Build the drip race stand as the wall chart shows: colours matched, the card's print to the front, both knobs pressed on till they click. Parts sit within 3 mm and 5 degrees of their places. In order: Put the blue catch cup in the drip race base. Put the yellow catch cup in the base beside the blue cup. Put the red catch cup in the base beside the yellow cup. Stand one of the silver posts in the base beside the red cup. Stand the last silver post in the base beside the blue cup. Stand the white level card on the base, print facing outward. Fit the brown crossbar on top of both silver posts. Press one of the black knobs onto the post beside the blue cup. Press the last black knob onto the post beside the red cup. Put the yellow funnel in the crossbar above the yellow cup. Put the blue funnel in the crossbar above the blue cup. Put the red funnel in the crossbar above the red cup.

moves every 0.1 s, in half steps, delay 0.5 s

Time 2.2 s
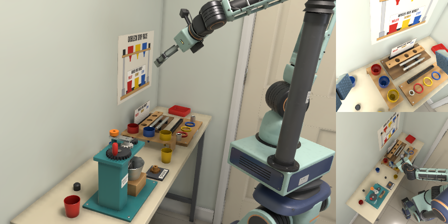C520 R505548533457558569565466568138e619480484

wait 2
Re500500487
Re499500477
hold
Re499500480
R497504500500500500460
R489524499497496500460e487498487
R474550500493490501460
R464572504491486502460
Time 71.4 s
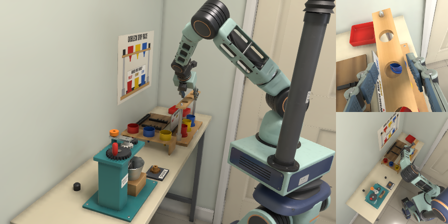C520 R534607605523569568595501467054e533511485

R475490409500472500500
R474498402499470498500e547478415
R473502401499470498500e547484418
R471508405500470500500
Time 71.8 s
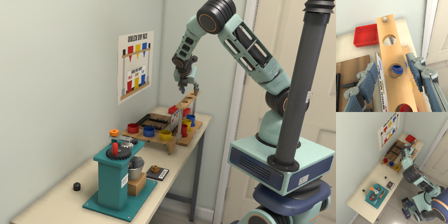C520 R533599600519570569596501472054e540503478

R468516407500468500500
R464524408499468498500
R461532411499468498500
R458540418499468498500
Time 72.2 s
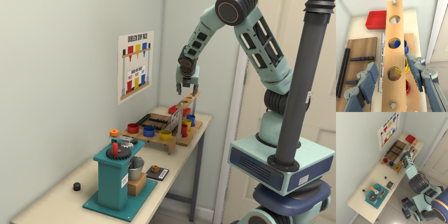C520 R528597582506570571600500491054e548499465

R457548422499468498500
R454554424499468498500
R453558430497468500500
R451562434498468501500
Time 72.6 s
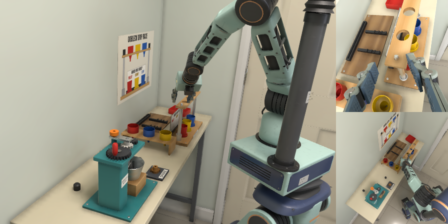C520 R521600561489570571599500515054e558497449

R451564437498468501500
R451564437497468500500
R452566438499470498500
R452564438499470498500e473558473
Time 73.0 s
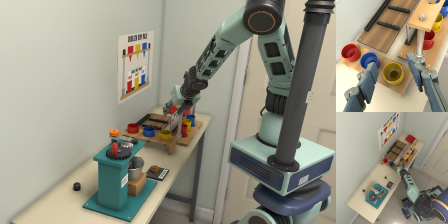C520 R510612542471570565591499541054e557505437

R455562439497470500500e475554476
R462552451497474500500e480548482
R471540462498482501500e486538486
R485520479500490500500e493518495
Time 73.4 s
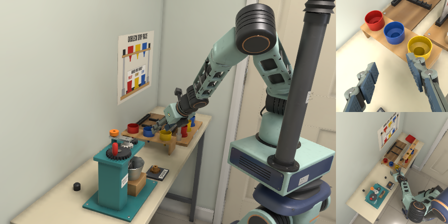C520 R501625529458570557580500560054e552514430

R495506494e497504500
Re498498504
hold
R498502501498500501484
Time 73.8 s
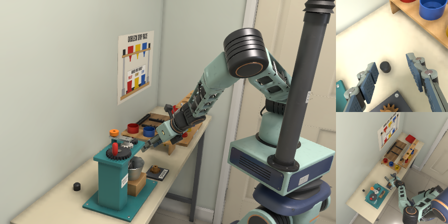C520 R491638516448571547566499575054e547528423

R488520507
R479540515
R474548519
R477542519
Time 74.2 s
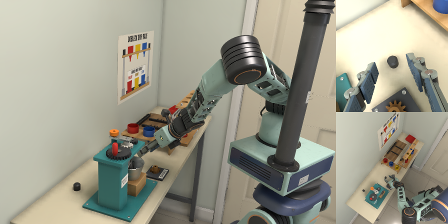C520 R489641514445571545563499578054e546530422

R483528514
R491518508
hold
R498502501
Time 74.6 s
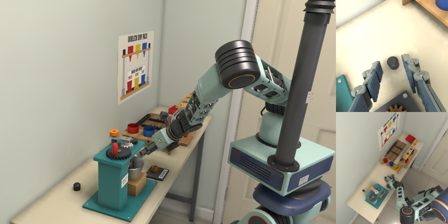C520 R486646516445571544563500578038e540538424

R500500500
hold
R500500500500500500462
hold
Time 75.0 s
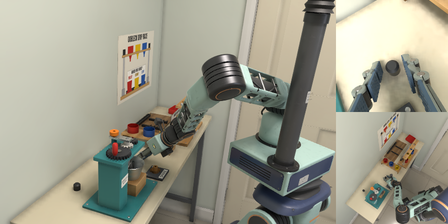C520 R483652518445571544563500578038e537542425

hold
hold
hold
hold
R500496500
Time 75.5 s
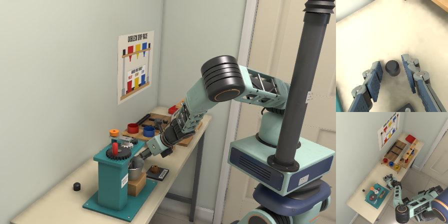C520 R483652518445571544563500578036e536543425

R501474502
R502450506
R506440521
R513438541500504500500
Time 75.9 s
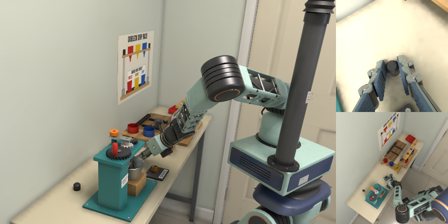C520 R482652518445571544563500578022e537543425

R518438560500506500500
R522438575500506500500
R522440580500506500500
R523440582500508500500
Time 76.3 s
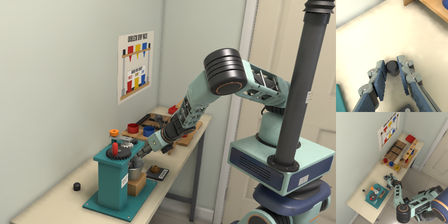C520 R483647519445571544563500578022e538537427

R526438582500508500500
R526438585500508500500
R527438587500508500500
R527440587501508502500
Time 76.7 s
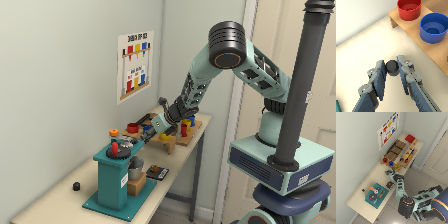C520 R486633531446571546565500576022e539522438

R534444586501508502500
R537450583500508500500
R543456584502508499500
R550462586502508499500
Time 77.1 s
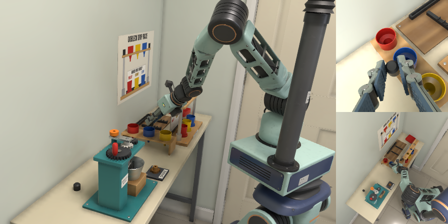C520 R492619550449571548569500572022e541509454

R557468585500510500500
R561474581500508500500e516490554
R567484579501508502500
R572490578501508502500
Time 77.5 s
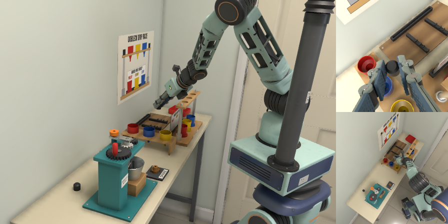C520 R500606571452571552574501567022e550496474

R576494577500508500500
R578496576502508499500
R578500576502508499500e489518556
R575500573502508499500e488522559
